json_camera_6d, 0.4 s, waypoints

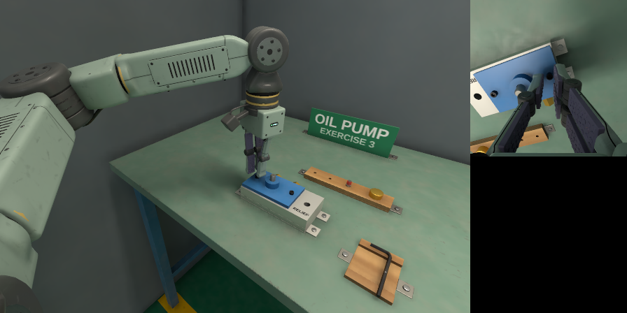R 53 24 530, 0 85 52, -50 -45 74, 13. Camera 373, -1 -85 -52
{"arm": {"position": [0.053, 0.024, 0.530], "rotation": [-0.865, 0.266, -0.426, -0.502, -0.450, 0.738], "gripper": 0.013}}

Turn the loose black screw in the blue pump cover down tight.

{"arm": {"position": [0.053, 0.020, 0.528], "rotation": [-0.334, 0.493, -0.803, -0.943, -0.173, 0.285], "gripper": 0.013}}
